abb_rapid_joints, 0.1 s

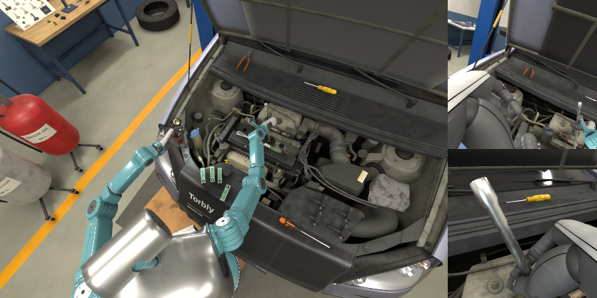R joints 47 42 -4 46 -18 -40 111, 614 -724 942, 73 -26 -63, -16 -96 22, 0, tips 16 38 124, 18 50 125, 6 45 64. L joints 85 -1 -65 76 61 -40 80, 532 -236 1167, -21 -86 -46, -96 27 -7, 18, tips 18 -24 107, 17 -70 108, 7 -43 74. Torso joints 303. Base. Camera -35 -241 2006, 46 -13 -88, -38 -92 -7
T_ROB_R: MoveAbsJ [47.0,41.8,-4.0,46.1,-18.1,-40.2,111.0], vmax, fine, tool0;
T_ROB_R: g_MoveTo 0.0;
T_ROB_R: Set_thumb [15.6,38.5,123.7];
T_ROB_R: Set_index [17.6,50.1,124.9];
T_ROB_R: Set_middle [6.1,45.0,63.5];
T_ROB_L: MoveAbsJ [85.0,-1.3,-65.3,75.9,60.6,-40.1,79.7], vmax, fine, tool0;
T_ROB_L: g_MoveTo 17.5;
T_ROB_L: Set_thumb [17.5,-24.0,106.6];
T_ROB_L: Set_index [17.1,-69.7,107.8];
T_ROB_L: Set_middle [6.6,-43.2,74.0];
Set_torso [302.6];
Set_base [0.0,0.0,0.0];

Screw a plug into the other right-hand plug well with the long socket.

T_ROB_R: MoveAbsJ [46.8,45.0,-1.0,42.2,-13.2,-37.7,111.4], vmax, fine, tool0;
T_ROB_R: Set_thumb [15.6,41.2,122.8];
T_ROB_R: Set_index [17.8,47.9,123.9];
T_ROB_R: Set_middle [6.1,44.1,66.2];
T_ROB_L: MoveAbsJ [85.1,-1.3,-65.2,76.0,60.6,-40.1,79.7], vmax, fine, tool0;
T_ROB_L: g_MoveTo 18.1;
T_ROB_L: Set_thumb [17.4,-23.9,106.6];
T_ROB_L: Set_index [17.2,-69.3,107.8];
T_ROB_L: Set_middle [6.6,-43.8,73.3];
